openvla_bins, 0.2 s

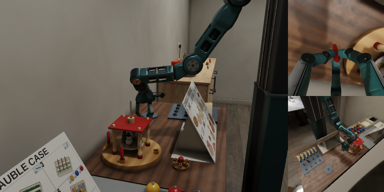R 14 121 1337, 7 98 18, -44 19 -87, 9, tips 0 -11 152, 12 7 152, -12 7 152. Base. Camera 612, -1 -96 -29

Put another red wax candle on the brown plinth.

115 132 101 129 114 129 0 128 128 128 128 128 128 128 128 128 128 128 128
